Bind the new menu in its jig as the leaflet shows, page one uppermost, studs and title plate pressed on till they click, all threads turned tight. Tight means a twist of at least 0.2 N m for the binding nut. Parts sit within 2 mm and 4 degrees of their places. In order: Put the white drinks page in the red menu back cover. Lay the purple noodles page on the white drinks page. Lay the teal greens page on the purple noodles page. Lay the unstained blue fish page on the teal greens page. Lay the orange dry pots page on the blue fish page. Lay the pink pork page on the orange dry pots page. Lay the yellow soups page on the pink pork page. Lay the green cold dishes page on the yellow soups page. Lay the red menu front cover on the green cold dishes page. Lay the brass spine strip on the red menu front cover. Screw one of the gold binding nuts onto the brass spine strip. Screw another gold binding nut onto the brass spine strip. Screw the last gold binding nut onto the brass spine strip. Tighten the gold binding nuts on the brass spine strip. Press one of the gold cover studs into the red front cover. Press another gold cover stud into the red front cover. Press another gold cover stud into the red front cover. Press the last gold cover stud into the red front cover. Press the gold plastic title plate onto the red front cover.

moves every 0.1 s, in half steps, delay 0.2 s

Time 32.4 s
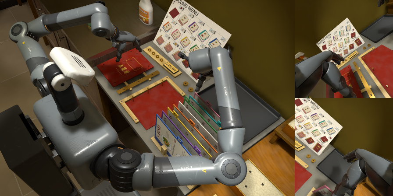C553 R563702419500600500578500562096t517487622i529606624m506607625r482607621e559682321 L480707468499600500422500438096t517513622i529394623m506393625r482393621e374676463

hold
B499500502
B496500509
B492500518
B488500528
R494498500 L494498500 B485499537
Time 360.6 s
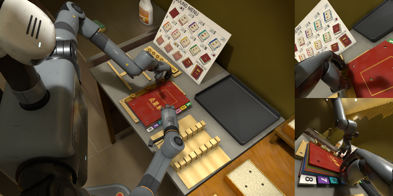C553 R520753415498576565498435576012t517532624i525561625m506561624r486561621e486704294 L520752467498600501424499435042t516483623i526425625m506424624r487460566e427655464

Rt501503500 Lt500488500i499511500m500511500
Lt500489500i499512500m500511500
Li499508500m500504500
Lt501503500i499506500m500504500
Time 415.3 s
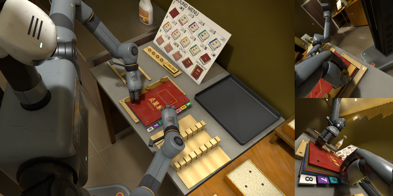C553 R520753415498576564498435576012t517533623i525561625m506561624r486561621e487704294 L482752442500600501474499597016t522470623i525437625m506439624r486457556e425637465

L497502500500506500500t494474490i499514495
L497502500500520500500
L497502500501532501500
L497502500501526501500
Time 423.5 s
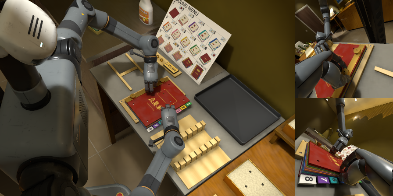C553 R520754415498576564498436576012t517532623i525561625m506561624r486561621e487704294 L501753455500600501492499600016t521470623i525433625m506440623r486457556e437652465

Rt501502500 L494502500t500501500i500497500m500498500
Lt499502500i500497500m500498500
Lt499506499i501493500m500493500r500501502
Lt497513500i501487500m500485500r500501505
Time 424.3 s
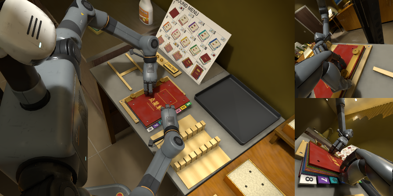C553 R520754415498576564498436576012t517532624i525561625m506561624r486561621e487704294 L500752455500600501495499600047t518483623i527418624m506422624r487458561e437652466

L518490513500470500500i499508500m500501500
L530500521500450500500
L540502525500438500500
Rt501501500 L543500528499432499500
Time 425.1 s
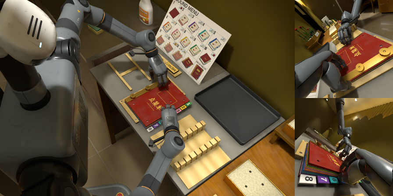C553 R520754415498576564498435576012t517533624i525561625m506561624r486561621e487704294 L512748463498600501434498575045t517484623i526423624m506423624r487459566e433648466

R499500501 L523502517501460499500
L513512510501478499500
L506522503
L500522500
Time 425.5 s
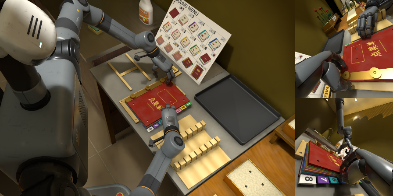C553 R520754415498576564498435576012t517532624i525561625m506561624r486561621e487704294 L519749467498600501411498546045t517484623i526423624m506423624r487459566e432647466

L500516500
L500508500500500500500
L500502500
hold
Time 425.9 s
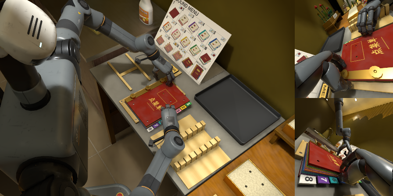C553 R520754415498576564498436576012t517532624i525561625m506561624r486561621e487704294 L519753467499600501411498545045t517484623i526423624m506423624r487459566e433650466

hold
L499502499t499495500i500505500m500505500
Lt499490500i499511500m500511500
Lt500489500i499511500m500512500
Lt500490500i499512500m500512500
Lt500491501i500505500m500500499
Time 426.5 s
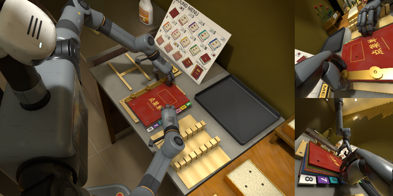C553 R520754415498576564498435576012t517532624i525561625m506561624r486561621e487704294 L519753467499600501411498545036t517480623i526427625m506428625r487459566e433650466

Rt500501499 Lt500503500i500505500m500499499
Lt501487496i500506498m500510496r500500499
Lt503473490i499513495m500518494r500500497
Lt505462483i499518492m500523490
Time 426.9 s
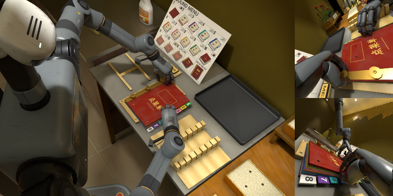C553 R520754415498576565498435576012t517532623i525561625m506561624r486561621e487704294 L519753467499600501411498545024t516474624i525437625m506431625r487459566e433650466

Li499516493r500500497
Lt505463483i499516494m500524490r500500497
Rt501502500 L501502504
Lr500500497
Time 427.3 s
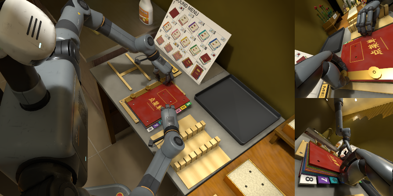C553 R520754415498576565498435576012t516532623i525561625m506561624r486561621e487704294 L519753467499600501411499545019t516471623i525440623m506432625r487459563e433651466

hold
Lm500524489r500499497
hold
Rt502501500 L501504504501506501500
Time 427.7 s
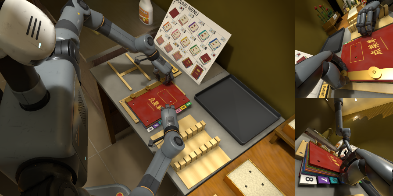C553 R520753415498576565498435576012t516533623i525561625m506561624r486561621e487704294 L519753467499600501411499545019t516471623i525440624m506432625r487459560e433651466

L501504501501534501500t506465484i499515494r500499498
L500502500501558501500
L503502503501544501500t506466485m500520491r500499499
L503502503500518503500t504468486m500517492
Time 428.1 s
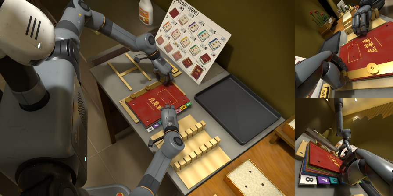C553 R520753415498576565497435576012t517532624i525561625m506561624r486561621e487704294 L518753467500600501420499560016t517471623i525440624m506435625r487458557e434652465

R500500500t501502500 Li499514494m500515493
L504502501500500500500t501470487
Li499513495m500514494
Lt501470488
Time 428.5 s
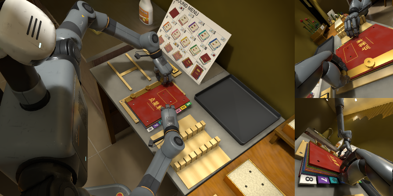C553 R520753415498576565497435576012t517532624i525561625m506561624r486561621e487704294 L518753467499600501429498571014t519470623i525441624m506437624r486457556e437654465

Rt501502500 L503502503500504500500
L501502501500522500500
L500502500500536500500
L501500499500528500500t499472488
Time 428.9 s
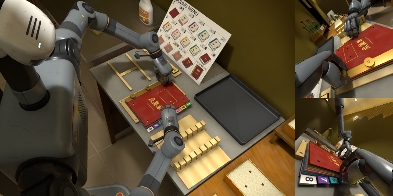C553 R520753415498576565497435576012t517532624i525561625m506561624r486561621e487704294 L518753467499600501431499573014t519470623i525441624m506437624r486457556e437655465

L501500499
R499500501t501502499 Lt497473489i499512495
Lt496473489
Li499511496m500514494
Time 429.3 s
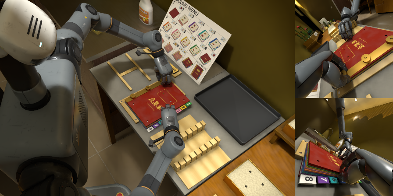C553 R520753415498576564498436576012t517533624i525561625m506561624r486561621e487704294 L518753467499600501443499582013t521469623i525441623m506437624r486457556e440657465

hold
R501498499 Lt497479492i499508497m500511495
R508488486 L500502500t498493498i500503499m500504499
R520474472 L500502500500504500500t500501500i500499500m500499500
R534458452t499500500 Lt500501500i500499500m500499500
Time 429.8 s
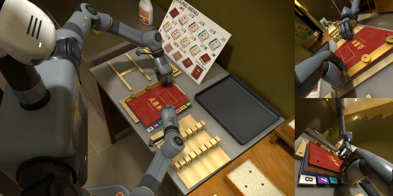C553 R520753415498576564497435576012t517533623i525561625m506561624r486561621e487704294 L518753467499600501443499582014t521469623i525442623m506437624r486457556e440657465

R540444439500498500500t499499500 Lt500501500i500498500m500498500
R545434432500496500500 L500502500501500501500t499502500i500498500m500498500
R545432432501496501500 Lt499505500i501493500m500494500r500501502
R543434433501496501500t500499500 Lt497509500i501488501m500490500r500501505
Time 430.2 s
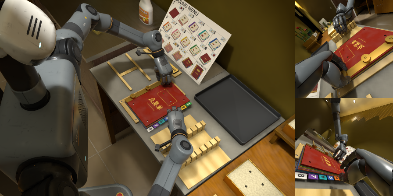C553 R527743404498577564497436577011t517534623i525561625m506561624r486561621e493701282 L518753467499600501444499583018t521472623i525439623m506435624r486457556e441657464

R542438437500496500500 L500498500t496507500i501486501m500489500r500503506
R533452449500496500500 L500482500t497503500i501487501m500491501r500502506
R524468464 L500464503500498500500i501491501m500499501r500501505
R511484483 L502462516500484500500i500500501m500503500
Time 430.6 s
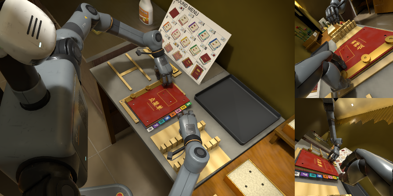C553 R536729390496577564495436576012t517533623i525561625m506561624r486561621e501693268 L518753467499600501444498583037t518480623i526427624m506425624r487460562e441657464

L500470528500472500500i500504500m500504500r500500502
R499498501 L500478540500464500500i500505500
L500486542499460499500
L500490542499460499500
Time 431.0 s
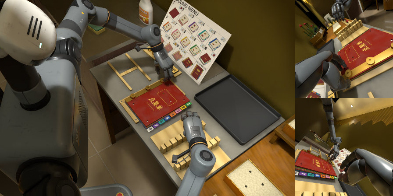C553 R538726386496577564494436576012t517532623i525561625m506561624r486561621e502690264 L518745471499600502433498574037t517480623i526425625m506426624r487460566e438651466

L500490542500460500500
L502490541500458500500
L502488541500458500500
L500490542500460500500
